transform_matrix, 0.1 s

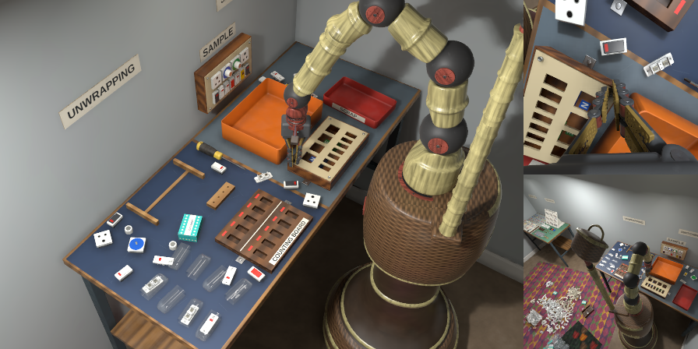R 457 -82 63, -1 0 -100, 98 19 -1, 7. Base. Camera 248 1228 1474, 16 -64 -75, -97 -24 0
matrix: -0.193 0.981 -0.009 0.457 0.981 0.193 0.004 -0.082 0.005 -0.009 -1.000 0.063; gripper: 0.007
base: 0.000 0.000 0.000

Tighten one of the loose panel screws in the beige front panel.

matrix: 0.223 0.975 0.001 0.461 0.975 -0.223 0.002 -0.083 0.002 0.001 -1.000 0.062; gripper: 0.000
